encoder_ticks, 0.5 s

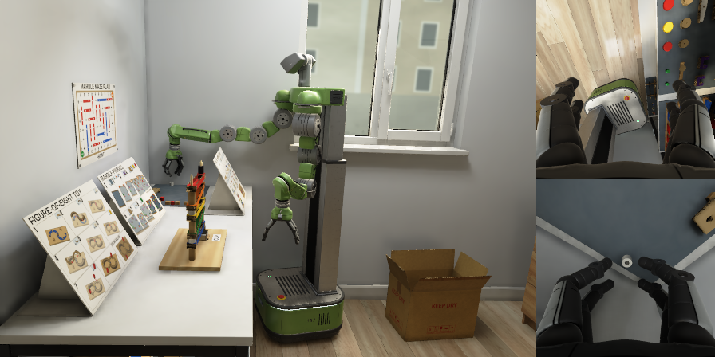R joints 14 54 25 17 30 -110 -5, 693 -381 845, 6 -12 -99, 90 44 0, 36, tips 18 -26 147, 18 26 147, -18 26 146, -18 -26 147. L joints 51 -26 26 113 121 147 -134, 246 397 705, 0 0 -100, 91 -41 0, 126, tips 18 74 147, 18 -74 147, -18 -74 147, -18 74 147. Torso joints 608. Base. Camera 737 1977 1350, -25 -94 -22, -97 25 4
2212,2664,2334,2238,2390,791,1992,36,18,-26,147,18,26,147,-18,26,146,-18,-26,147,2624,1755,2338,3329,3420,3721,524,126,18,74,147,18,-74,147,-18,-74,147,-18,74,147,608,0,0,2048

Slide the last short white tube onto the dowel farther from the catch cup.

2209,2677,2290,2240,2370,831,1979,36,18,-26,147,18,26,147,-18,26,146,-18,-26,147,2624,1755,2338,3329,3420,3721,524,126,18,74,147,18,-74,147,-18,-74,147,-18,74,147,608,0,0,2048
